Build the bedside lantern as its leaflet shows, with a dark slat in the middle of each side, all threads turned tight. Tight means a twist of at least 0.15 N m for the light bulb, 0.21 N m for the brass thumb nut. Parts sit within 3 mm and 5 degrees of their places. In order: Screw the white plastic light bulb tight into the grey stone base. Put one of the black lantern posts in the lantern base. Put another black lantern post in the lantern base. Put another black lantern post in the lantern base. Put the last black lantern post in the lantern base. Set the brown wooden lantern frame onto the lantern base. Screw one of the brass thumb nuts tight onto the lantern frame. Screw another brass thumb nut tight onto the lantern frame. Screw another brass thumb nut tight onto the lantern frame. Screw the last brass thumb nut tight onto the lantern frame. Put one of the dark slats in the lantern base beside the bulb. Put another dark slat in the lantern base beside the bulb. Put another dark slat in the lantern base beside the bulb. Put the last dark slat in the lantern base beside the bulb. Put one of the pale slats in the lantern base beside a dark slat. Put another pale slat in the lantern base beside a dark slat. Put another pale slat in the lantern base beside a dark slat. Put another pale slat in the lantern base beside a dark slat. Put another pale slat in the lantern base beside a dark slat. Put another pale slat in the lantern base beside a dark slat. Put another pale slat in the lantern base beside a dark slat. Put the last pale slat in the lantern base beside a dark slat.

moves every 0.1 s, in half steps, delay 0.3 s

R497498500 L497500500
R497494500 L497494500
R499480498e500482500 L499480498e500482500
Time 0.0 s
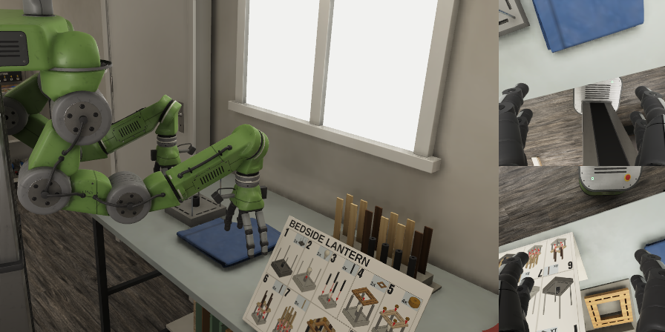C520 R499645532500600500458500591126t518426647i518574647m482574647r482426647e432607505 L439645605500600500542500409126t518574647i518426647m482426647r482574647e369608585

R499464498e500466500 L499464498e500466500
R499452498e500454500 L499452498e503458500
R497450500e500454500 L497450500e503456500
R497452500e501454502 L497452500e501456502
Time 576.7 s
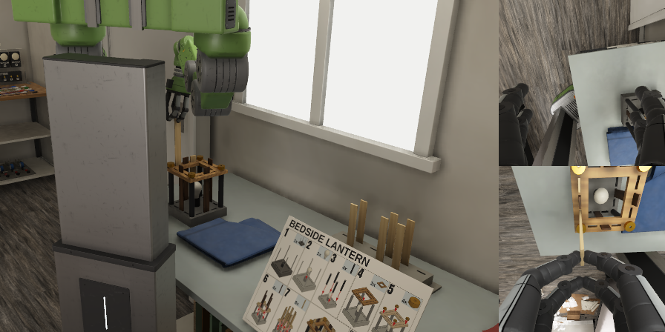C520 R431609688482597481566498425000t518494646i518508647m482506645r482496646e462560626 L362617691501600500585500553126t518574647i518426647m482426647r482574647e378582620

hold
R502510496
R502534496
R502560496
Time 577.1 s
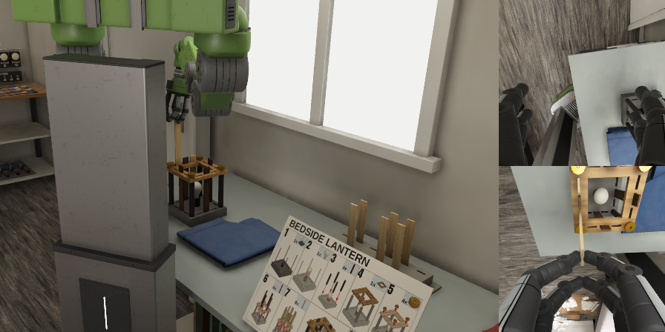C520 R431610688482597481566498425000t518494646i518508647m482506645r482496646e462560625 L362617691501600500585500553126t518574647i518426647m482426647r482574647e378582620

R502576496
R502582496
R502582496
R502574496
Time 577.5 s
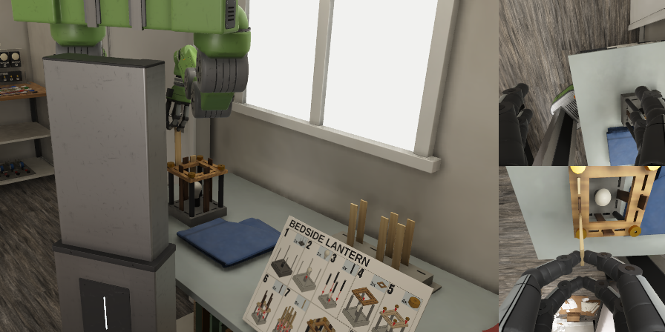C520 R431620688482597481566497425000t518494646i518508647m482506645r482496646e462565625 L362617691501600500585500553126t518574647i518426647m482426647r482574647e378582620

R502558496
R502546496
R502540496
R502534496
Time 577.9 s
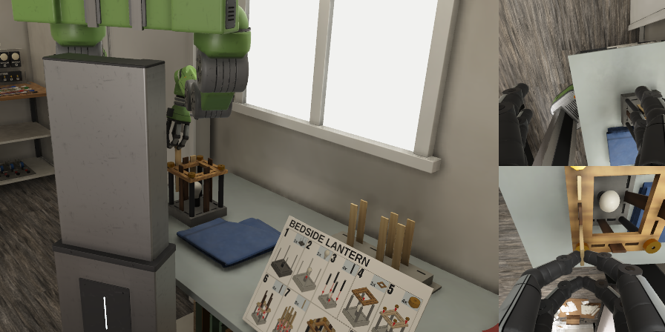C520 R431637688482596481566497425000t518494646i518508647m482506645r482496646e462574625 L362617691501600500585500553126t518574647i518426647m482426647r482574647e378582620

R503524495
R503516495
R502512496
R502508496
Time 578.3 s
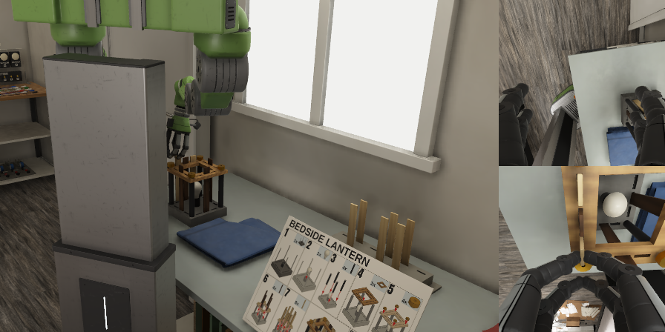C520 R431646688482597481566497425000t518494646i518508647m482506645r482496646e462577625 L362617691501600500585500553126t518574647i518426647m482426647r482574647e378582620

hold
hold
Rt500520489i500469482m500474484r500527483
Rt500507497i500489496m500490496r500510496
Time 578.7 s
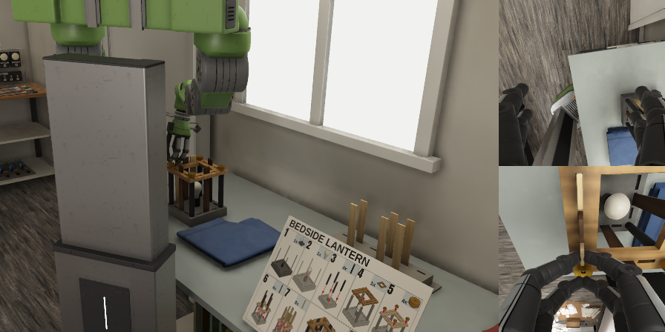C520 R431648688482597481566498425000t518494646i518508647m482506645r482496646e462577625 L362617691501600500585500553126t518574647i518426647m482426647r482574647e378582620

Rt500499500i500501500m500501500r500499500
Rt500499500m500501500
Rt500499499i500501499m500501499r500499499
Rt500498499i500502499m500502499r500499499
Rt500495500i500505500m500505500r500494500
Rt500494500i500505500r500493500
Rt500496500i500503500m500504501
Rm500503501r500496501
hold
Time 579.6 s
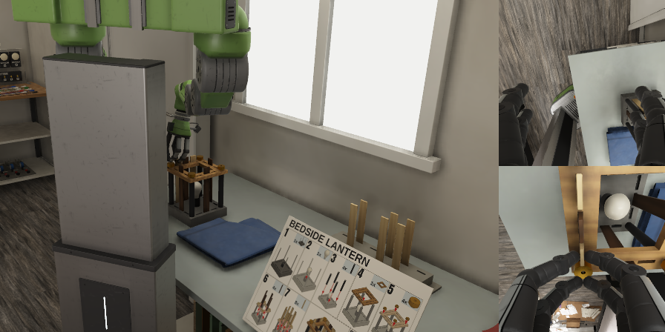C520 R431648688482597481566498425009t518488646i518513647m482511646r482491646e462577625 L362617691501600500585500553126t518574647i518426647m482426647r482574647e378582620

hold
R503486495t500496500i500504500m500505500r500495500
R503472492
R505456493500502500500i500504500
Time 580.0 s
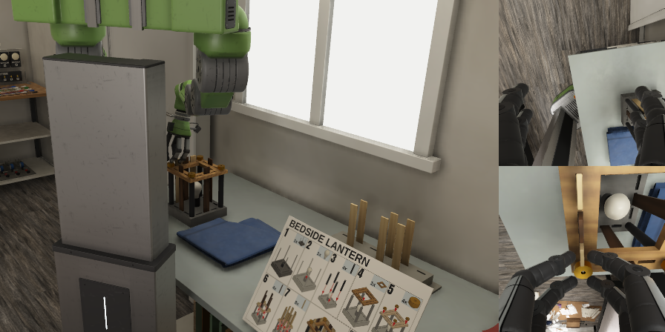C520 R431648688482597481566498425014t518485646i518515647m482514647r482486647e462577625 L362617691501600500585500553126t518574647i518426647m482426647r482574647e378582620

R513448491500508500500
R551458477500532500500
R590476460500556500500
R615492449498572501500
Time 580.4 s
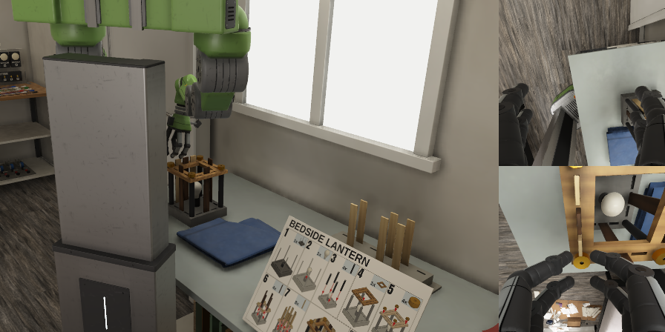C520 R432641688482597482565498424021t518482646i518518647m482518646r482482647e463578624 L362617691501600500585500553126t518574647i518426647m482426647r482574647e378582620

R626500447498580501500
R628504446497584500500
R623504447497584500500
R616504451499582498500
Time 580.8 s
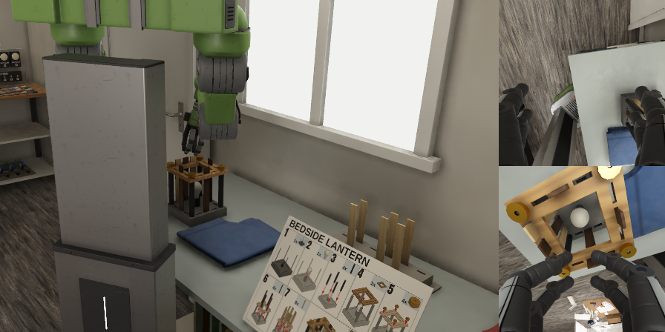C520 R451637680475597492526499404022t518481646i518519647m482519646r482481647e473591612 L362617691501600500585500553126t518574647i518426647m482426647r482574647e378582620

R613506453499582498500
R608506454497582500500
R606506454497584500500
R600504457499584498500
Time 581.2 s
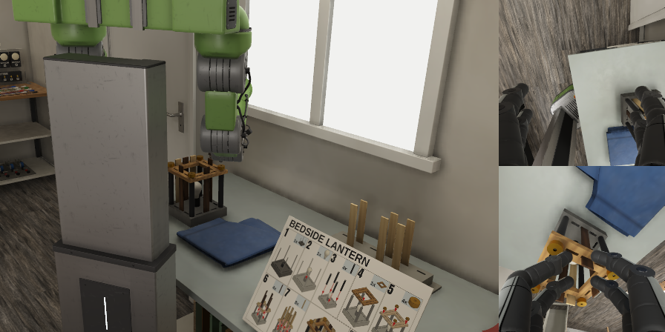C520 R477638670475596508465499406022t518481646i518519647m482519647r482481647e485603594 L362617690501600500585500553126t518574647i518426647m482426647r482574647e378582620

R597506459499584498500
R594504459499584498500
R593504457499584498500
R589504456499582498500
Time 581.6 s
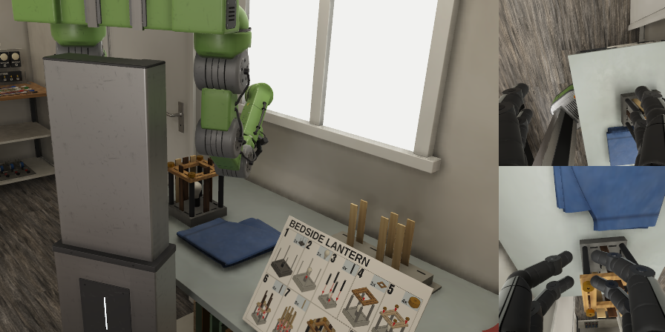C520 R499638661484596521417499444022t518481646i518519647m482519646r482481647e490611582 L362617691501600500585500553126t518574647i518426647m482426647r482574647e378582620

R586504456499582498500
R582504454499582498500
R580504452499582498500
R580504449499584498500
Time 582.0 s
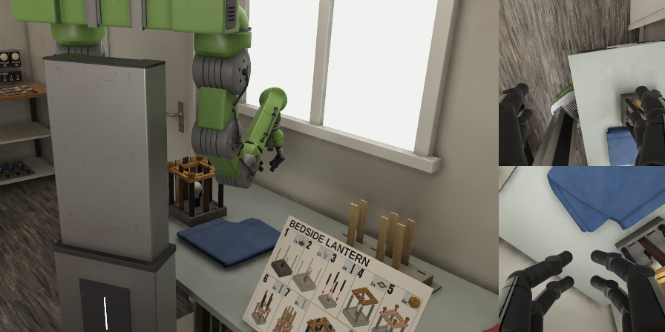C520 R519639652499597526400498504022t518481646i518519647m482519646r482481647e492615575 L362617691501600500585500553126t518574647i518426647m482426647r482574647e378582620

R580504449499584498500
R578504449499582498500
R578502449499582498500
R581502447499582498500
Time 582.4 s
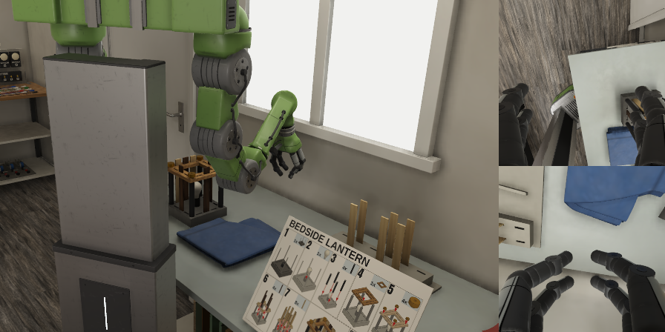C520 R537640642515597521421499562022t518481646i518519647m482519646r482481647e493617571 L362617691501600500585500553126t518574647i518426647m482426647r482574647e378582620

R582502445499582498500
R581502444499582498500
R581502444500582500500
R585502443499582498500
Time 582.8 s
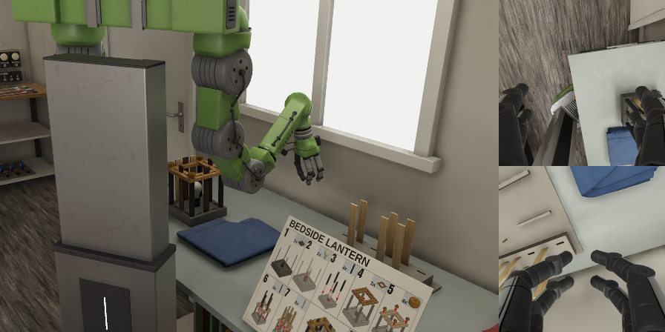C520 R555641630524597508472499596022t518481646i518519647m482519646r482481647e497617572 L362617691501600500585500553126t518574647i518426647m482426647r482574647e378582620

R587502441499582498500
R582502443499580498500
R579502445499576498500
R557512459502556499500
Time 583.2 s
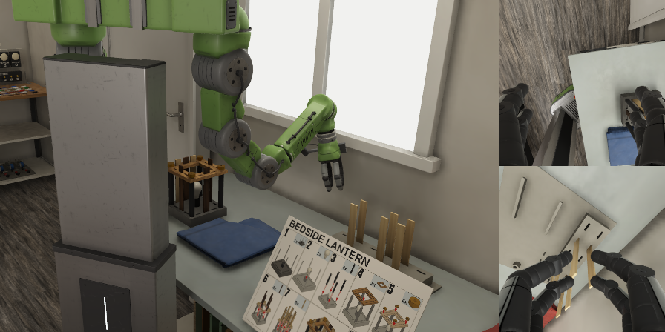C520 R573642618524597491534500594022t518481646i518519647m482519647r482481647e506615575 L362617691501600500585500553126t518574647i518426647m482426647r482574647e378582620

R533520474502532499500
R512514487499514498500
R500504497
hold
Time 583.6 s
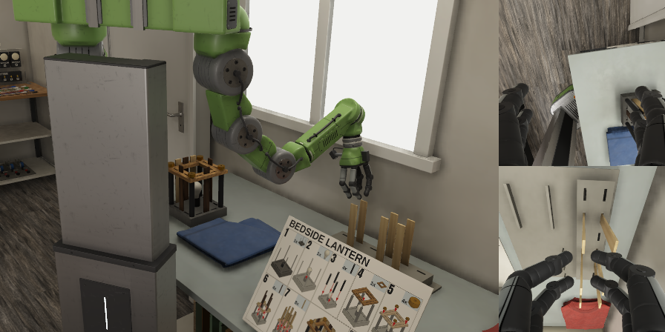C520 R588644607517597481574500567022t518481646i518519647m482519646r482481647e518611577 L363617691500600500585500553126t518574647i518426647m482426647r482574647e378582620

R497498500
hold
hold
R497500500
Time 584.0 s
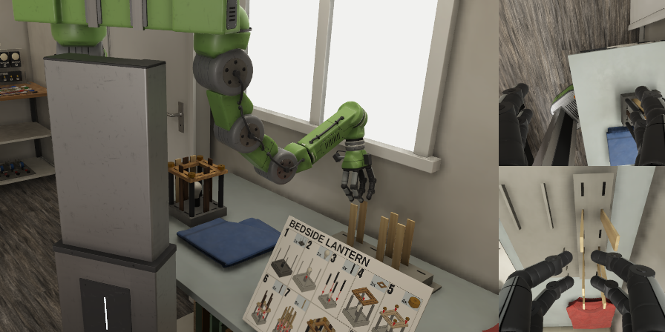C520 R589646607517596480577500564022t518481646i518519647m482519647r482481647e519611578 L362617691501600500585500553126t518574647i518426647m482426647r482574647e378582620

hold
hold
hold
R497512500502500499500
R499528498503500497500
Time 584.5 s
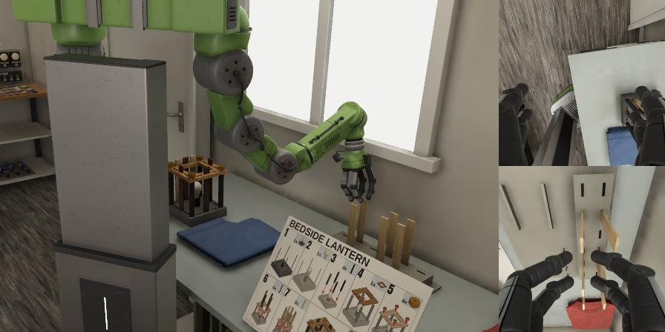C520 R588646607517597480576500564022t518481646i518519647m482519647r482481647e519611578 L363617690500600500585500553126t518574647i518426647m482426647r482574647e378582620

R499530498
R499526498502500499500
R499514498
R499504498502500499500
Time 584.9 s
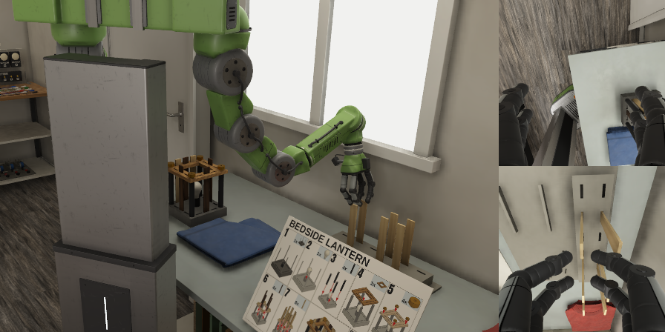C520 R588651607517597481577499564022t518481646i518519647m482519647r482481647e517613577 L363617690501600500585500553126t518574647i518426647m482426647r482574647e378582620

R499498498
hold
hold
hold
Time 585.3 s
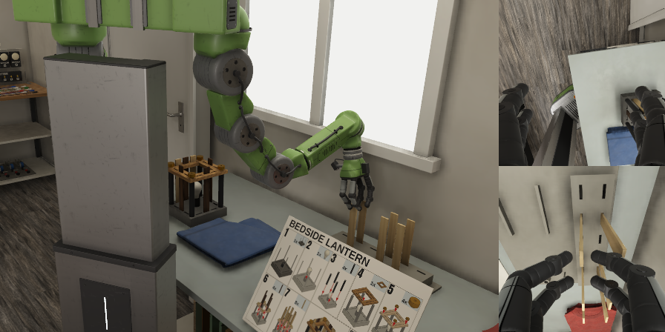C520 R588653607518597481577498564022t518481646i518519647m482519647r482481647e516614576 L363617691500600500585500553126t518574647i518426647m482426647r482574647e378582620

Rt500504500i500495500m500495500r500505500
hold
Rt500504500i500494500m500495500r500505500
Rt500504500i500494500m500495500r500505500
Rt500504500i500494500m500495500r500505500
Rt500504500i500494500m500495500r500505500
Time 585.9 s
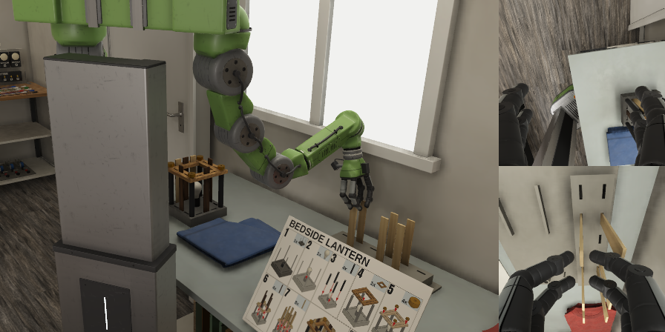C520 R588653607518597482577498564015t518485646i518515647m482515647r482485647e516614576 L363617690500600500585500553126t518574647i518426647m482426647r482574647e378582620

Rt500504501i500494500m500495500r500505500
Rt500504501i500494500m500495500r500505500
Rt500501500i500498499m500497500r500503500
Rt500510495i500484492m500487493r500513493
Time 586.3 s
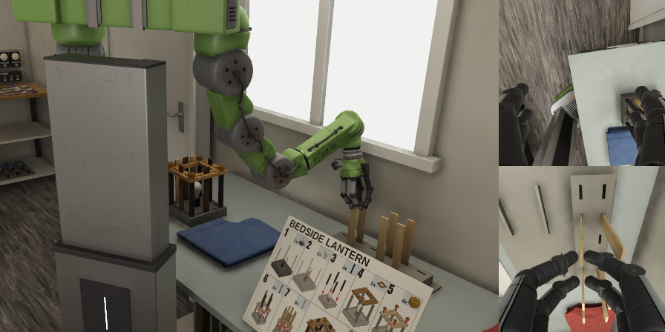C520 R588653607518597482577498564005t518489646i518510647m482510647r482490647e516614576 L363617690500600500585500553126t518574647i518426647m482426647r482574647e378582620

Rt500519489i500471482m500474484r500526484
Rt500526483i500463474m500466475r500534475
Rm500467477r500533477
R499494496t500525485m500467477r500533477
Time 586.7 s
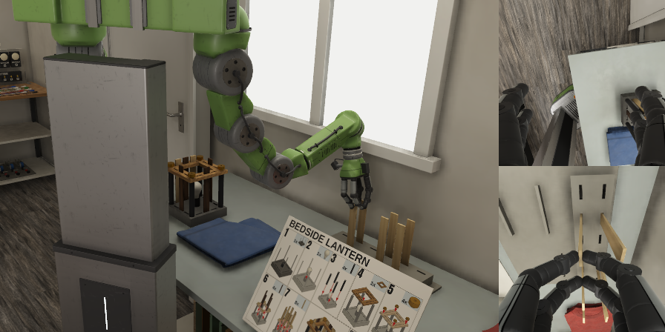C520 R588653607518597482577498564000t518492646i518507647m482505645r482495645e516614576 L363617690500600500585500553126t518574647i518426647m482426647r482574647e378582620

R499480496
R499460498
R499442498
R499430498
R499424498
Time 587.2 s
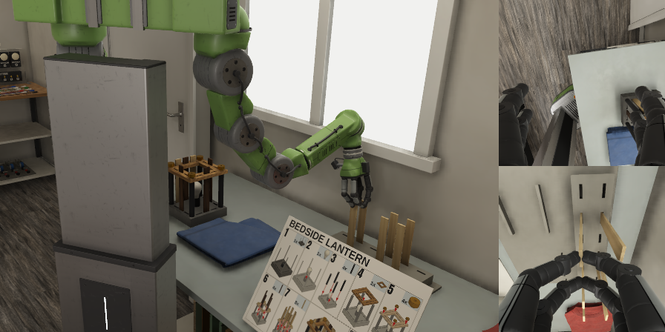C520 R588650607518597482577498564000t518492646i518507646m482505645r482495645e517613576 L363617691500600500585500553126t518574647i518426647m482426647r482574647e378582620

R499420498
R499416498
R497410497
R499398498500500500500
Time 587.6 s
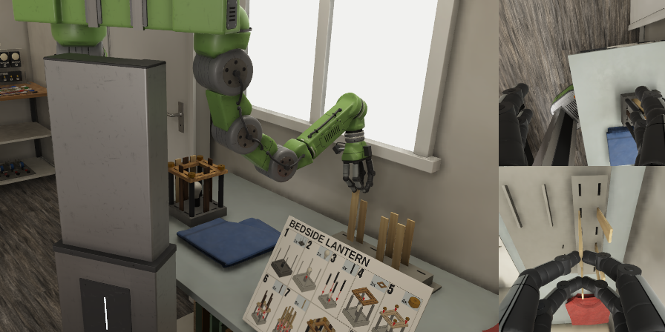C520 R588637607519597482576497564000t518492646i518507646m482505645r482495645e519608578 L363617690500600500585500553126t518574647i518426647m482426647r482574647e378582620

R498382501500498500500
R483388520500482500500
R456416551500458500500
R435454574500438500500e459468514
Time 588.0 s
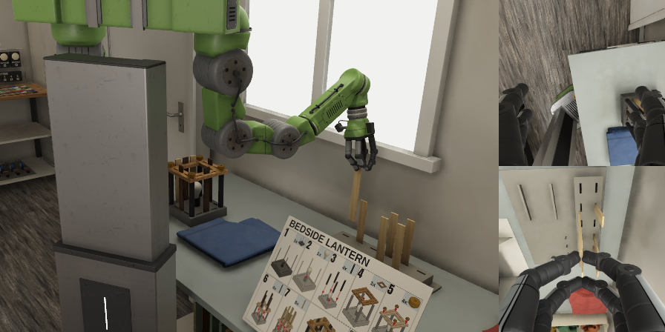C520 R588618607518597481576498564000t518492646i518507646m482505645r482495645e520589578 L363617690500600500585500553126t518574647i518426647m482426647r482574647e378582620

R422480588500426500500e455494515
R418494592500420500500
R417500587500420500500
R414498581501420502500e466518513
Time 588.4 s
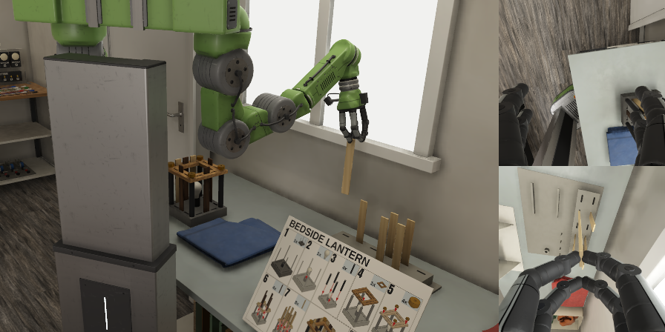C520 R580600617522597487555498583000t518492646i518507646m482505645r482495645e514574580 L363617690500600500585500553126t518574647i518426647m482426647r482574647e378582620

R411498574501420502500
R404500566500420500500
R399500560500420500500
R395500553500420503500
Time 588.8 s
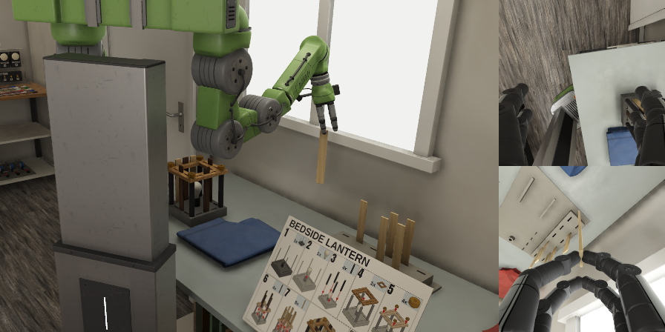C520 R562599637526596502498499600000t518492646i518507646m482505645r482495645e505577582 L362617691500600500585500553126t518574647i518426647m482426647r482574647e378582620

R390498550500420503500
R388498548501422502500
R390498550501422502500
R390500552500422503500
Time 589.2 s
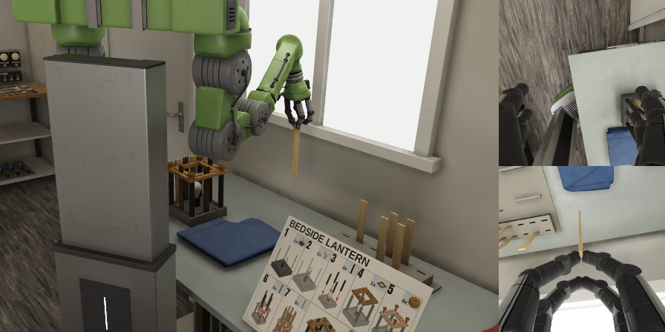C520 R537599653519597517435499576000t518492646i518507646m482505645r482495645e496579583 L362617691500600500585500553126t518574647i518426647m482426647r482574647e378582620

R389500555500424500500
R392498558501426502500
R392500561501428502500
R393498563501430502500
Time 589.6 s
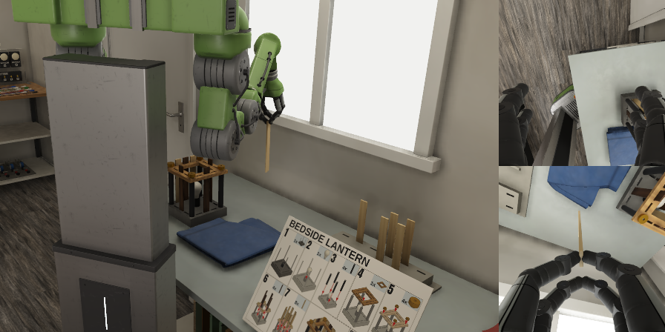C520 R515599664508597524406499533000t518492646i518507646m482505645r482495645e492579585 L362617690501600500585500553126t518574647i518426647m482426647r482574647e378582620

R392498564501430502500
R397498562501432502500
R403500556501438502500
R426508543501454502500
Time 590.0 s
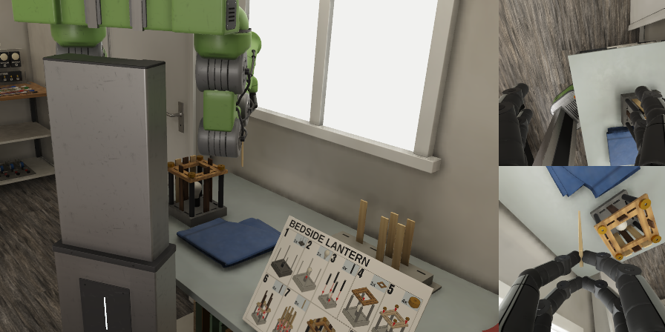C520 R491600678494597524402500479000t518492646i518507646m482505645r482495645e487576595 L362617691500600500585500553126t518574647i518426647m482426647r482574647e378582620

R460522524501474502500
R488522508501488502500
R502512499
Re501524507
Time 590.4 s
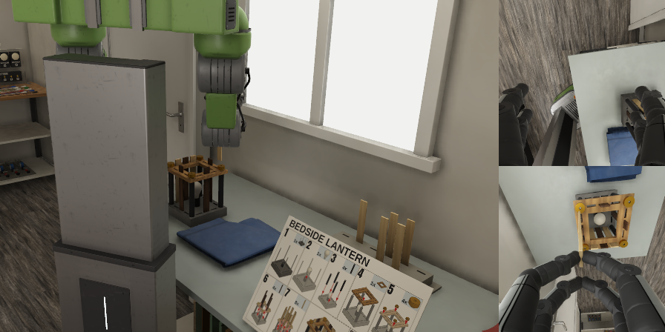C520 R470601690484597519421499438000t518492646i518507646m482505645r482495645e481570607 L362617691501600500585500553126t518574647i518426647m482426647r482574647e378582620

Re501522507
hold
hold
hold
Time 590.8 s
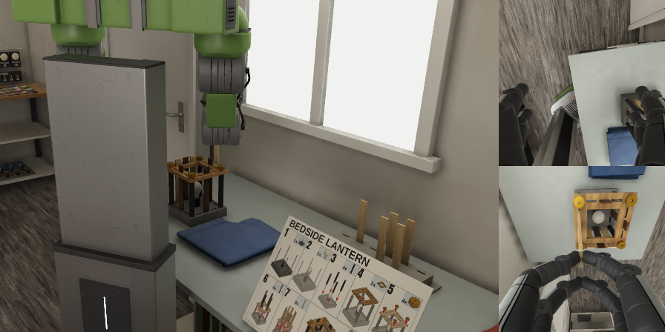C520 R468604691483597518425499434000t518492646i518507646m482505645r482495645e480574608 L362617690501600500585500553126t518574647i518426647m482426647r482574647e378582620

hold
hold
R505496493
hold
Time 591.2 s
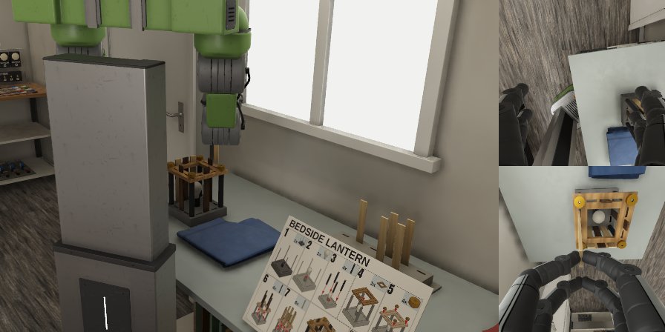C520 R467604691483597518425499434000t518492646i518507646m482505645r482495645e480574609 L362617691501600500585500553126t518574647i518426647m482426647r482574647e378582620

hold
hold
hold
R502502499
